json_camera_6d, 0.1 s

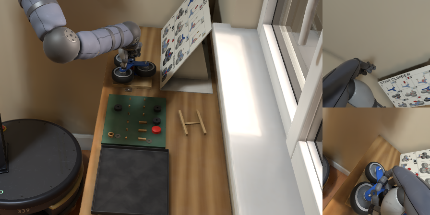R -129 -149 1732, -8 78 62, 2 -63 78, 4, tips 18 32 107, 18 59 108, 7 45 65, -10 41 58, -22 41 53. L 62 -645 1608, -8 78 63, -97 9 -24, 96, tips 15 12 123, 21 -106 124, 4 -106 125, -13 -107 122, -28 -104 102. Camera 1815, 8 -78 -63
{"right": {"position": [-0.129, -0.149, 1.732], "rotation": [-0.996, -0.075, -0.039, 0.017, -0.626, 0.780], "gripper": 0.004, "thumb": [0.018, 0.032, 0.107], "index": [0.018, 0.059, 0.108], "middle": [0.007, 0.045, 0.065], "ring": [-0.010, 0.041, 0.058], "little": [-0.022, 0.041, 0.053]}, "left": {"position": [0.062, -0.645, 1.608], "rotation": [0.242, 0.625, -0.742, -0.967, 0.093, -0.237], "gripper": 0.096, "thumb": [0.015, 0.012, 0.123], "index": [0.021, -0.106, 0.124], "middle": [0.004, -0.106, 0.125], "ring": [-0.013, -0.107, 0.122], "little": [-0.028, -0.104, 0.102]}}

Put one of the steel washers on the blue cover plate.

{"right": {"position": [-0.130, -0.140, 1.739], "rotation": [-0.997, -0.074, -0.038, 0.017, -0.626, 0.780], "gripper": 0.000, "thumb": [0.018, 0.035, 0.105], "index": [0.019, 0.054, 0.106], "middle": [0.007, 0.045, 0.065], "ring": [-0.010, 0.042, 0.058], "little": [-0.021, 0.041, 0.053]}, "left": {"position": [0.062, -0.645, 1.608], "rotation": [0.242, 0.625, -0.742, -0.967, 0.093, -0.237], "gripper": 0.096, "thumb": [0.015, 0.012, 0.123], "index": [0.021, -0.106, 0.124], "middle": [0.004, -0.106, 0.125], "ring": [-0.013, -0.107, 0.122], "little": [-0.028, -0.104, 0.102]}}
